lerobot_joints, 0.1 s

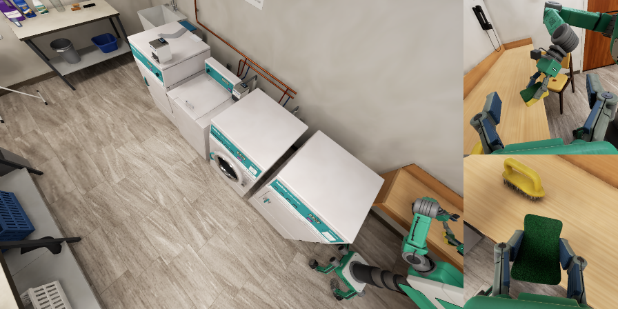R joints 113 18 75 118 54 60 87, 497 52 1048, 66 38 -65, 51 -86 1, 53. L joints 154 43 15 115 45 -57 59, 441 199 1179, 3 -99 -14, -100 -3 1, 116. Torso joints 291. Base. Camera -991 1285 2276, 34 29 -90, 79 -61 11
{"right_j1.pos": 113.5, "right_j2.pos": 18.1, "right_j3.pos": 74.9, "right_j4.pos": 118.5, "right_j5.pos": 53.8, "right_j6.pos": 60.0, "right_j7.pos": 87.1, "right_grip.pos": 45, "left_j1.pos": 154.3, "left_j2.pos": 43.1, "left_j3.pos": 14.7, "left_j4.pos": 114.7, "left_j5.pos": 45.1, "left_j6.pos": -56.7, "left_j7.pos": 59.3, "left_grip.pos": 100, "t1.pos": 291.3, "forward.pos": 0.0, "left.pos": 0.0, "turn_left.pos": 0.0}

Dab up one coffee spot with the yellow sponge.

{"right_j1.pos": 113.4, "right_j2.pos": 19.1, "right_j3.pos": 74.8, "right_j4.pos": 119.2, "right_j5.pos": 53.5, "right_j6.pos": 59.6, "right_j7.pos": 87.1, "right_grip.pos": 45, "left_j1.pos": 154.2, "left_j2.pos": 42.5, "left_j3.pos": 15.3, "left_j4.pos": 115.0, "left_j5.pos": 45.7, "left_j6.pos": -56.1, "left_j7.pos": 59.2, "left_grip.pos": 100, "t1.pos": 291.3, "forward.pos": 16.1, "left.pos": -46.5, "turn_left.pos": 0.1}
